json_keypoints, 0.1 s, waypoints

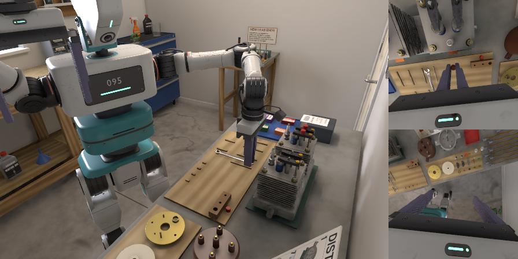R 420 -200 461, 0 0 -100, 0 -100 0, 128. L 473 304 128, 1 0 -100, 41 -91 0, 15. Base. Camera 953 -205 652, -73 46 -50, 55 83 -5
{"right": {"points": [419.8, -200.2, 580.7, 420.0, -126.0, 460.9, 419.9, -274.0, 460.6]}, "left": {"points": [472.2, 304.8, 248.4, 479.9, 288.6, 128.5, 465.8, 320.4, 128.4]}, "base": [0.0, 0.0, 0.000]}

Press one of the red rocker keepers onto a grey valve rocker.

{"right": {"points": [419.6, -199.8, 580.5, 419.9, -125.6, 460.6, 419.7, -273.6, 460.4]}, "left": {"points": [513.9, 328.6, 350.9, 518.1, 319.4, 230.9, 510.0, 337.6, 230.9]}}
